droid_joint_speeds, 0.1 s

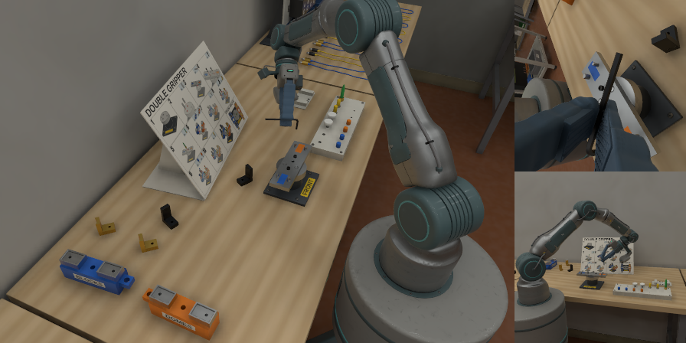R joints 29 46 78 20 105 107, 487 -161 1029, -46 64 -61, 42 -45 -79, 4. Torso joints 174. Base. Camera 10 661 1695, 42 -61 -67, -81 -59 3

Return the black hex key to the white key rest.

[0.29, -0.03, -0.40, -0.07, -0.34, -0.91, 1.00, 0.000, 0.000, 0.000, 0.00]
